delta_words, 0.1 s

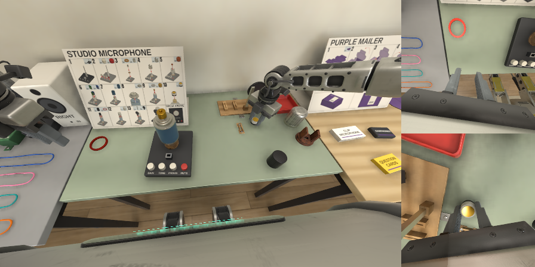R 245 458 393, 0 100 0, 59 0 -81, 31. L -369 285 180, 0 100 0, 99 0 -15, 32. Base. Head -6 55. Camera 477, 0 82 57, 100 0 0

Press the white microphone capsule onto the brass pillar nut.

R left 15 up 36 near 4 ccw 2 close 10 L right 0
